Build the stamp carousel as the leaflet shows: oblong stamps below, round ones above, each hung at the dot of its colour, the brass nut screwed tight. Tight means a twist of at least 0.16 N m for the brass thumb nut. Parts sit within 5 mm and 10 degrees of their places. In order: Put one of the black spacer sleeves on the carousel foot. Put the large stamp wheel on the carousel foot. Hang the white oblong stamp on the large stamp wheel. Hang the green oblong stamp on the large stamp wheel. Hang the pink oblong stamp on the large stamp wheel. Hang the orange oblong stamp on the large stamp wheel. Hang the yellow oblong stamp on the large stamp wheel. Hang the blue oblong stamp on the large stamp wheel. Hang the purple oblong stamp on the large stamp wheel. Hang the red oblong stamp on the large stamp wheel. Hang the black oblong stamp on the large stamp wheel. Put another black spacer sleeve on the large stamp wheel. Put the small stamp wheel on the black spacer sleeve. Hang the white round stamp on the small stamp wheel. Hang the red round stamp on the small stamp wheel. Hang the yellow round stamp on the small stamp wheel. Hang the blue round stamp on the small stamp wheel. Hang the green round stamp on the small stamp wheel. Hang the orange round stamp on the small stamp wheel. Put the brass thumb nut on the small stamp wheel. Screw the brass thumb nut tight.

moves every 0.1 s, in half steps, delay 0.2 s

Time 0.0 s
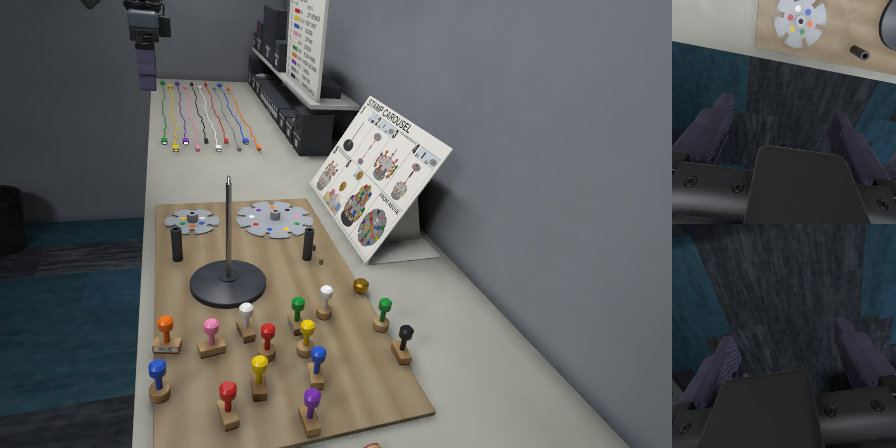C528 R381575390500600500533500406094e310521351 L414553482500600500533500406094e326515492

hold
B503500500
B509499498
B519497496
B529496495
B537495494
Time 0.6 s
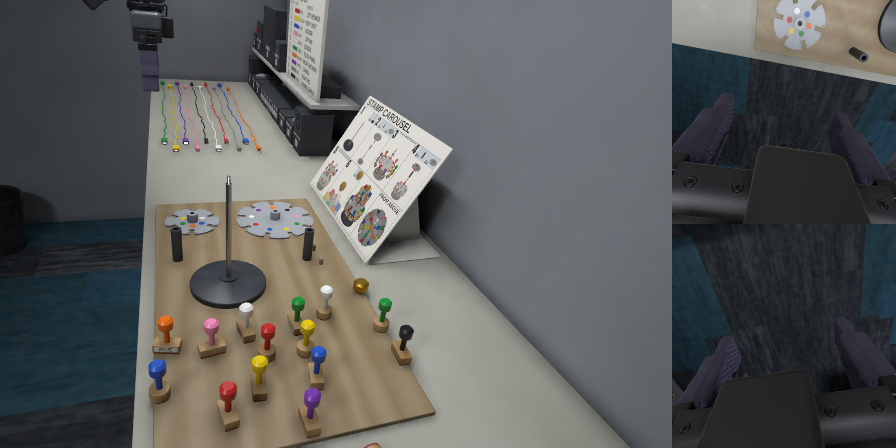C528 R384575391500600500532500405094e313521352 L418554482500600500532500405094e330515493

B545494493
B552493491
B557492490
B561491490
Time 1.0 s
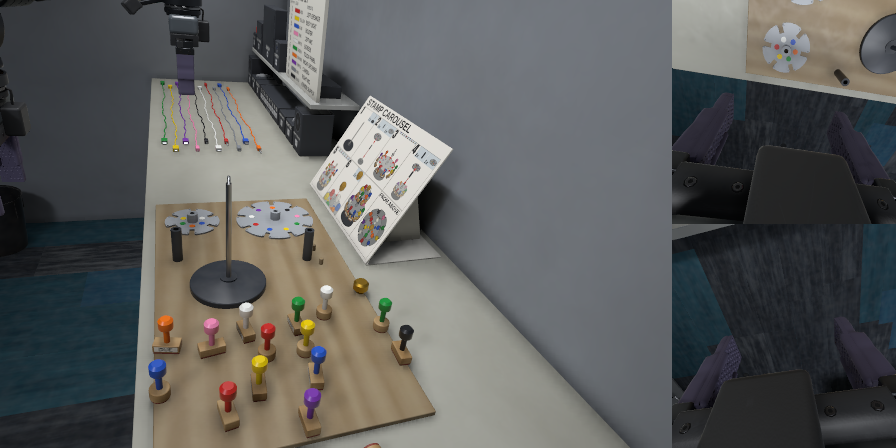C528 R402575393500600500530500405094e330521355 L438554483500600500530500405094e351515496

B564491489
B566491488
B567491489
B566491489
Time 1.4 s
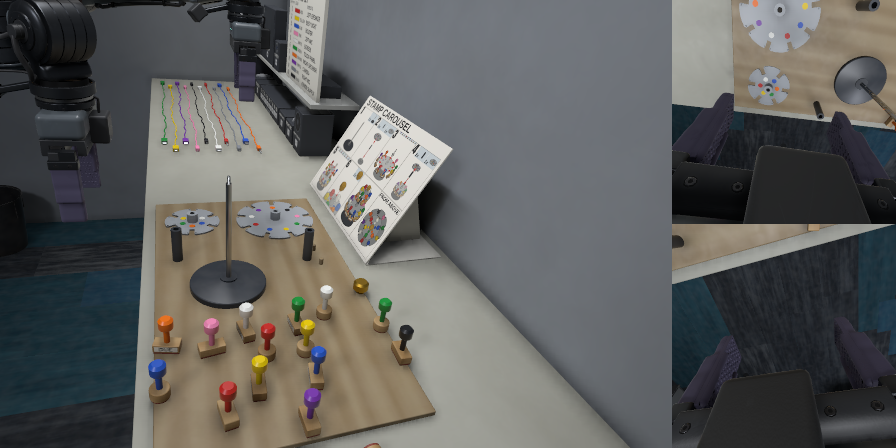C528 R429575394500600500527500404094e356521359 L468553483500600500527500404094e381515499

B563491489
B559491490
B554492491
B548493491
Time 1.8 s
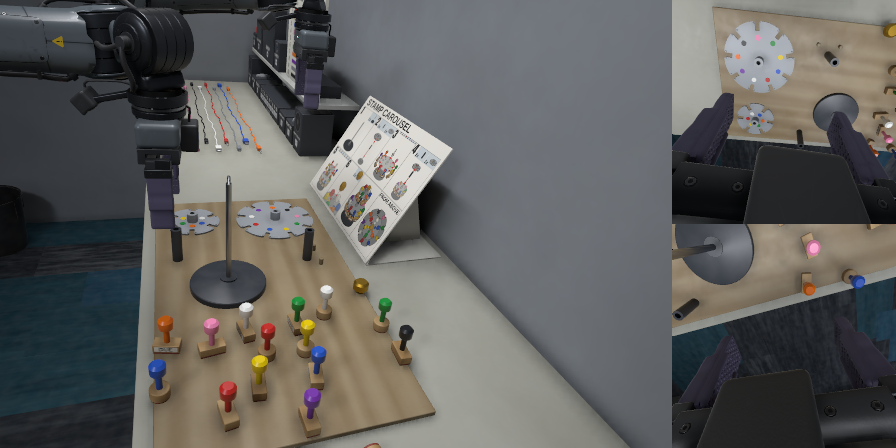C528 R459575395500600500523500403094e381521363 L501553483500600500523500403094e411515501

B542494492
B534496494
B525497496
B516498498
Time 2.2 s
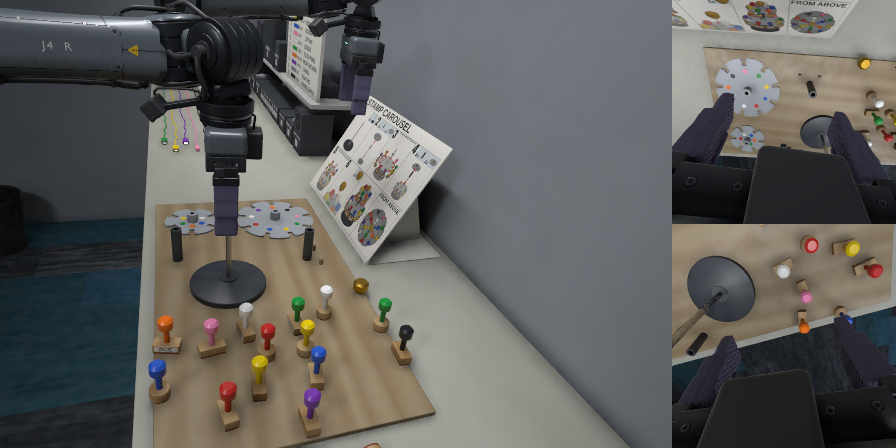C528 R476574395500600500521500402094e399521364 L520553481500600500521500402094e431515502

hold
hold
hold
hold
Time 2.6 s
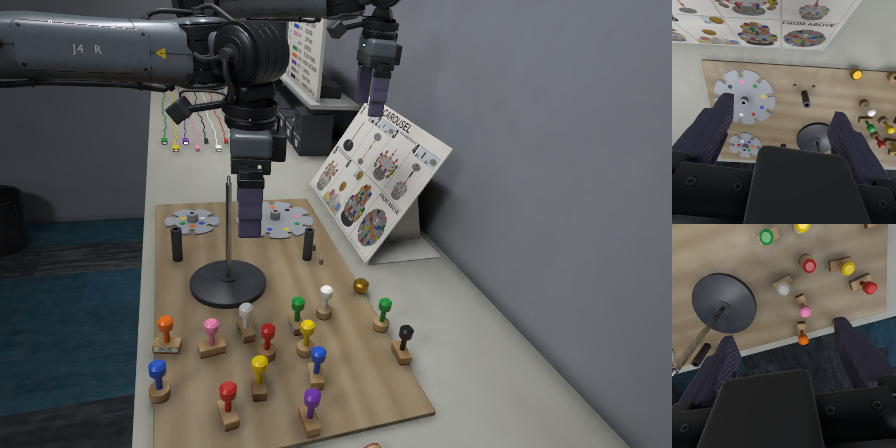C528 R477575395500600500521500402094e402521365 L522554481500600500521500402094e436515503

hold
hold
hold
hold
R496502498498498500500
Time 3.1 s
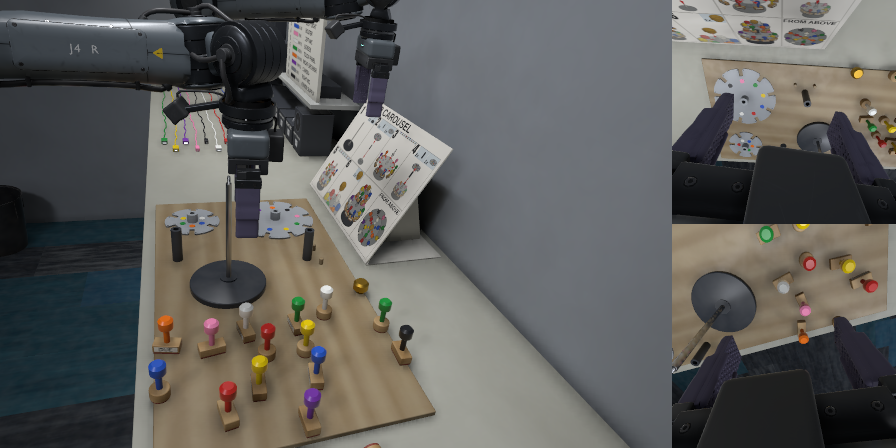C528 R478575395500600500521500402094e402521365 L522553481500600500521500402094e436515503

R488506497496496500500e486496497
R480508495494492502500e472492498
R472512496492488503500e464488495
R466514498490486501500e457484491
R460516503492484499500e451480489
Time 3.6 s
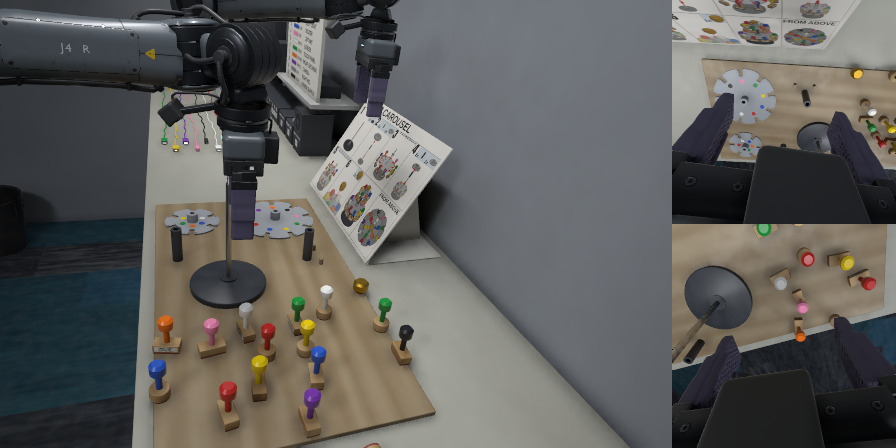C528 R473577394498600495527496404094e397519363 L522553481500600500521500402094e436515503

R455516509494482498500e447476490
R449514518498480498500e443472492
R446514524500480498500e443470492
R442512530504480500500e443468494
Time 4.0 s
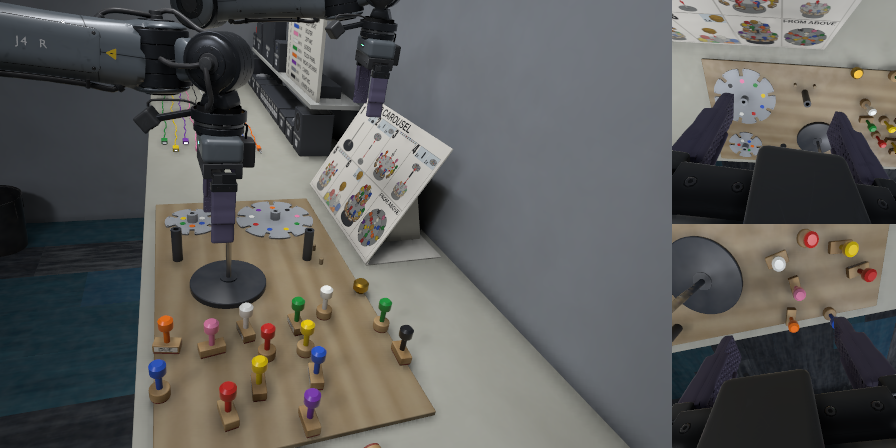C528 R463580396500600490540491409094e386514360 L522553481500600500521500402094e436515503

R438508534508482501500e448468496
R440506536510484501500e454470497
R446504534510486501500e460472499
R454502527510490501500
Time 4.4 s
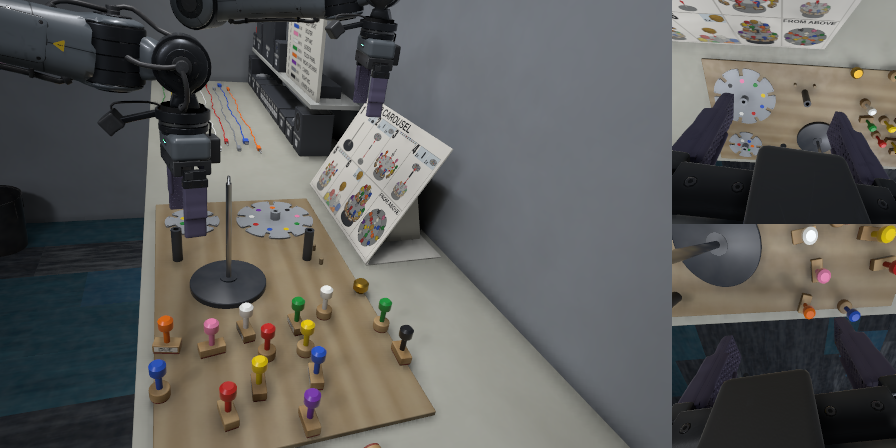C528 R450582403501600494552495415094e376507358 L522553481500600500521500402094e436515503

R465500520508494501500
R479500512504496502500
R492500505
hold
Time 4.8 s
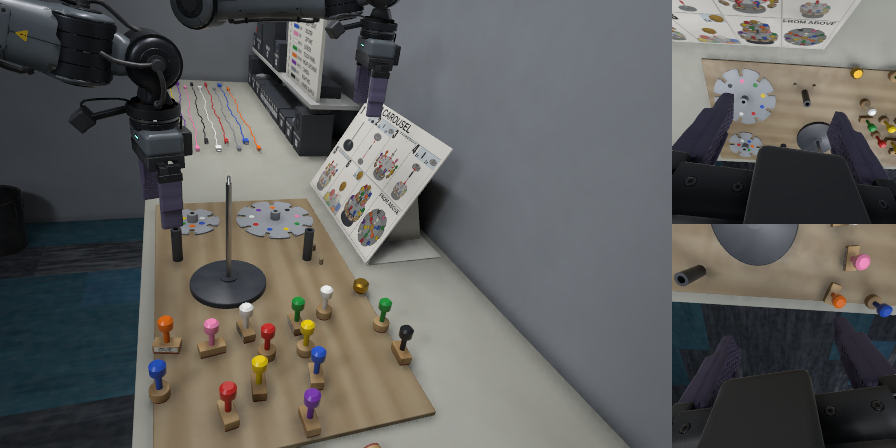C528 R442582408500600500557500418094e371503357 L522553481500600500521500402094e436515503

hold
hold
R498500506502496498460 L494500504
R497502516507490491460e508492473 L485500509
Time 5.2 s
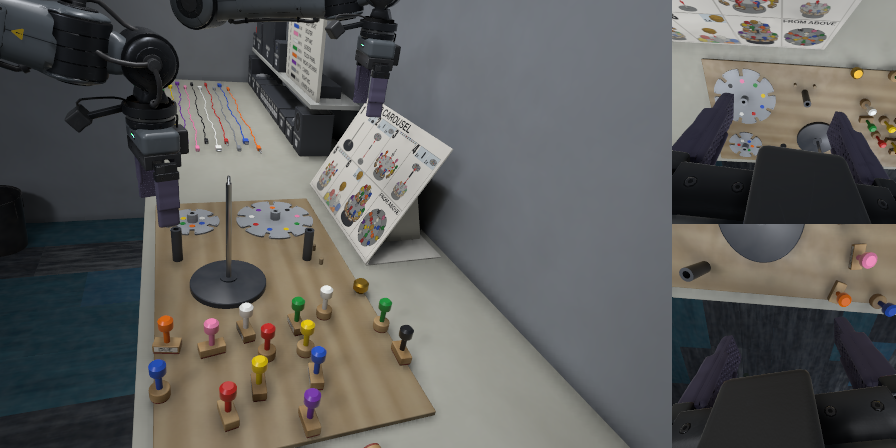C528 R442582408500600500557500418094e371503357 L522553481500600500521500402094e436515503

R493510539517476481460e526482438 L462506523
R488522561528460470500e543476423 L438514536
R480544582540448465460e536480443 L419528550
R475562594548442465468 L408542557
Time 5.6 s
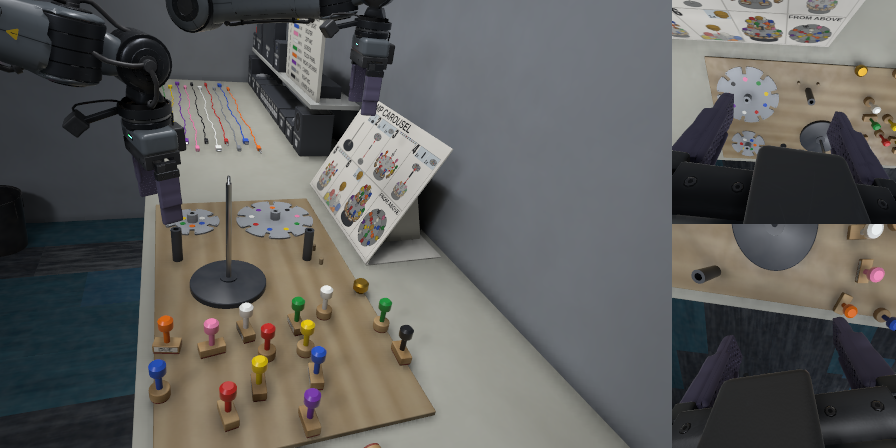C528 R441584414510599509568500427077e377500346 L516554485500600500521500402094e428520505

R472570590548446471500 L404552559
R475570574542456477500 L406560559
R483562547529472486500 L408564559
R492550523516484495500 L406564559
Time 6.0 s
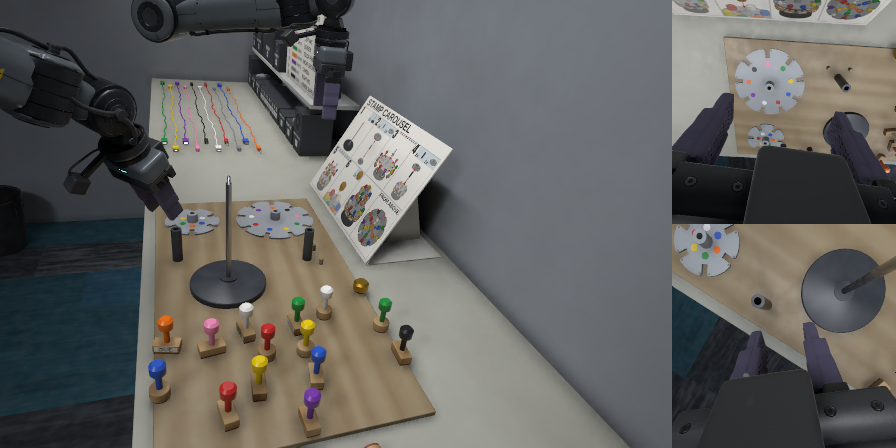C528 R436598433521586547591500459038e384503344 L496564498500600500521500402094e405526511

R497532508508492499500 L406562557
R500514502 L408562557
L412562554
L421560548
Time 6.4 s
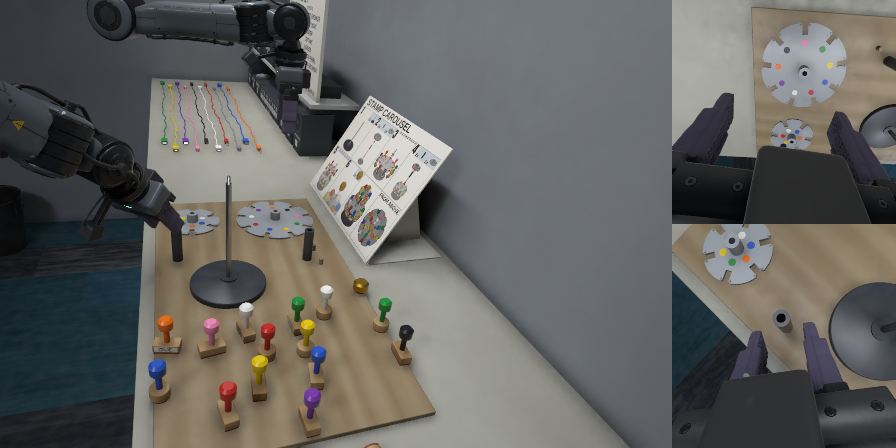C528 R434607438519579559595500469038e388506346 L475578510500600500521500402094e382526512

L446550534
L469538518
L488522507
R502500500 L496510502
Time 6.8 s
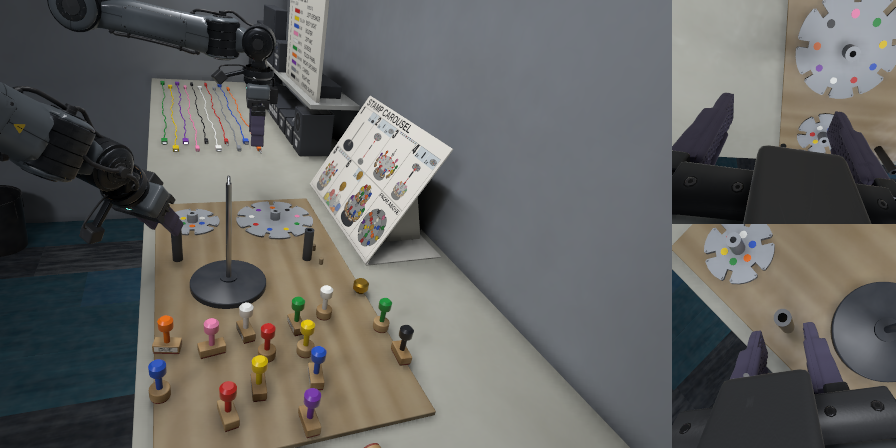C528 R434607438519579559595500469038e388506346 L460591520500600500521500402094e371524509

hold
hold
hold
R501512510
